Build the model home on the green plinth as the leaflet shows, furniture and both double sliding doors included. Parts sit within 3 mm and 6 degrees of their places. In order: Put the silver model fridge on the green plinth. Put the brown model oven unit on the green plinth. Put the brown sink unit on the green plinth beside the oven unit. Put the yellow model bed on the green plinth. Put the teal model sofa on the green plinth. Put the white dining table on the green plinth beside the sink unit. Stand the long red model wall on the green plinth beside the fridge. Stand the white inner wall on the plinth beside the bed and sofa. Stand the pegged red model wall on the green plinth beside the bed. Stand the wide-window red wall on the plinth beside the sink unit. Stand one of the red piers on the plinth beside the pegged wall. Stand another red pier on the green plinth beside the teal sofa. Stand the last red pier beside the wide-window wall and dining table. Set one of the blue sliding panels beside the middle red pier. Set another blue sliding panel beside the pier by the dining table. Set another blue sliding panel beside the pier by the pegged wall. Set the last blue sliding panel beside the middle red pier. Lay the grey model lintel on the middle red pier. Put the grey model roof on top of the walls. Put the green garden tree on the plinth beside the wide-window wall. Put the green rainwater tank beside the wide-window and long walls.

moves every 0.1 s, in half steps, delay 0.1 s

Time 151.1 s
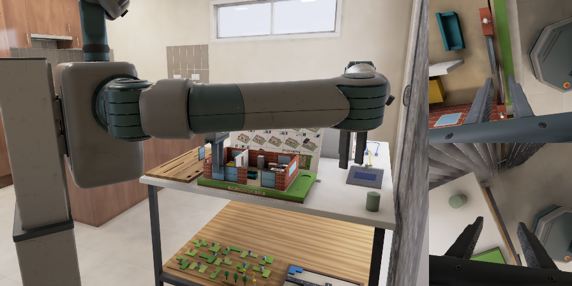C514 R599579480500600500416500446066e562520404 L500608558500600500454500411028e438542615

L498462500
L497438506500496500500e501462506
L493424515500490500500
L488426544500474500500
L479438581500454500500
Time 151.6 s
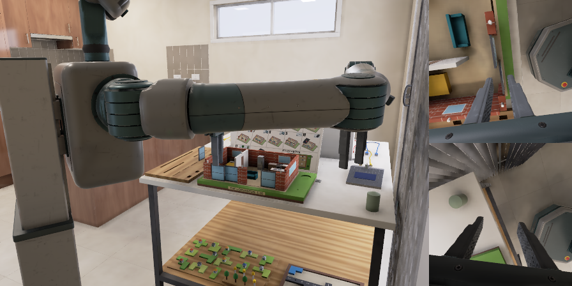C514 R599579480500600500416500446066e562520404 L500599560500600500456500410028e437536616

L473456613500438500500
L468472628500430500500
L469484633500426500500
L469492633500426500500
L469496633502426500500e422490514
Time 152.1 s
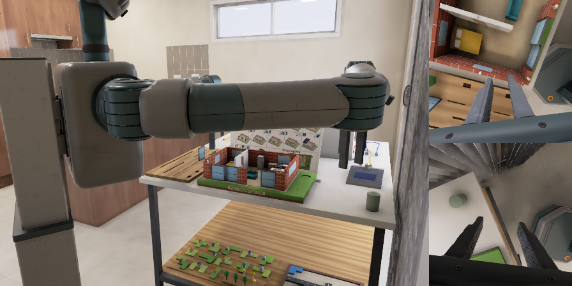C514 R599579480500600500416500446066e562520404 L494590586500600499507499400028e415531623

L469500633502426500500e433490510
L469506633502426500500
L467512632502426500500
L467518630502426500500
R498498498 L470526629502426500500
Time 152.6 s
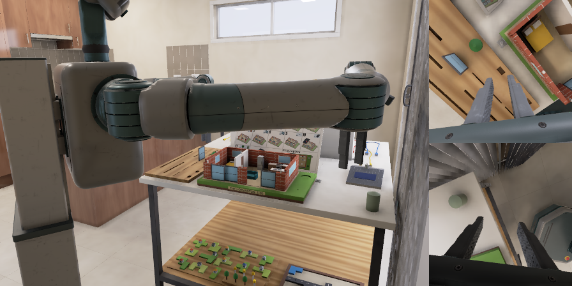C514 R599579480500600500416500446066e562520404 L487591614500600499556499417028e403530625

L474538615502436498500
L479550592502448498500
L485558560504466501500
L492558529
L499552508
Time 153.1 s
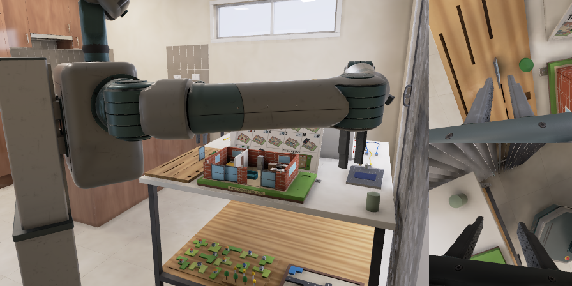C514 R599579480500600500416500446066e562520404 L481600638500600499588500452028e397533625

L498548498
L499536496500500498500
hold
L500504498
hold
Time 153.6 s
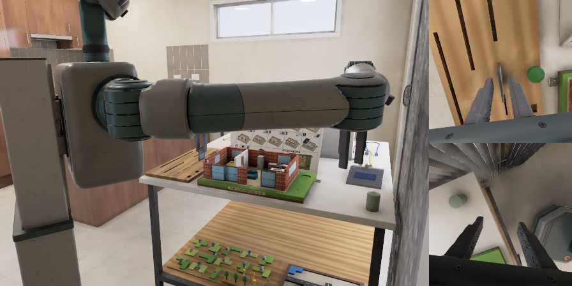C514 R599579480500600499416500446066e562520404 L481611639500600500589500454028e397536624

hold
hold
hold
L501496496
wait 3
L498498498500500500472
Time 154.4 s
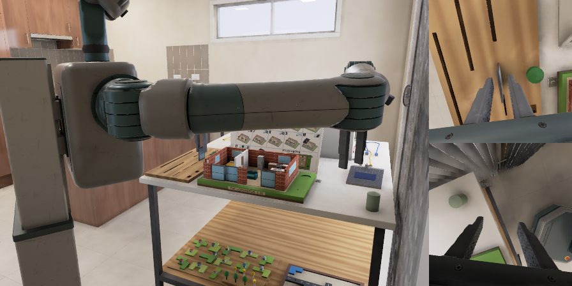C514 R599579480500600499416500446066e562520404 L482611639500600500589500454028e398536624

hold
hold
hold
L498496498
L498486498
L501472496e506486501
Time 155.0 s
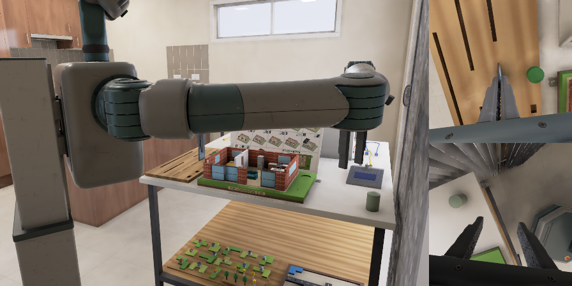C514 R599579480500600499416500446066e562520404 L482611639500600500589500454003e398536624

L501446494500502500500
L507424485500506500500
L518408461500516500500
L533402435500528500500
L545410411502538500500
